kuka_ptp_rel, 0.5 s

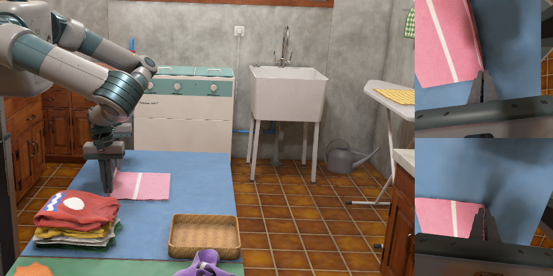R joints 77 26 -127 131 -134 68 30, 355 -102 815, 6 5 -100, -100 2 -6, 5. L joints 62 34 -110 133 -136 81 16, 342 115 815, 6 -5 -100, -100 2 -6, 4. Torso joints 810. Base. Camera 689 -1603 1476, 0 96 -30, 100 1 3

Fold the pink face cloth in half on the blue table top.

R: PTP_REL {A1 -0.08, A2 0.15, A3 0.34, A4 -0.05, A5 0.33, A6 0.15, A7 -0.35}
R: GRIP(6.6)
L: PTP_REL {A1 0.02, A2 0.10, A3 0.02, A4 0.11, A5 -0.15, A6 -0.04, A7 0.00}
L: GRIP(0.0)
